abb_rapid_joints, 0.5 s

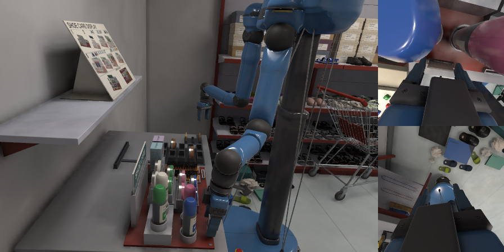R joints 52 -2 101 1 -99 0, 295 -484 847, 1 0 -100, -79 -62 -1, 59. L joints 60 13 85 7 -93 -59, 334 591 857, 15 0 -99, 0 -100 0, 73. Torso joints 757. Base. Camera 434 1236 1421, -2 -94 -35, -100 0 5
T_ROB_R: MoveAbsJ [51.7,-2.1,101.1,0.6,-98.9,0.3], vmax, fine, tool0;
T_ROB_R: g_MoveTo 59.5;
T_ROB_L: MoveAbsJ [59.6,12.6,84.6,7.4,-92.8,-58.9], vmax, fine, tool0;
T_ROB_L: g_MoveTo 72.5;
Set_torso [756.7];
Set_base [0.0,0.0,0.0];

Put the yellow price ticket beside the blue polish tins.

T_ROB_R: MoveAbsJ [51.8,-2.0,101.0,0.6,-98.9,0.3], vmax, fine, tool0;
T_ROB_L: MoveAbsJ [58.8,11.9,93.3,7.4,-100.7,-57.1], vmax, fine, tool0;
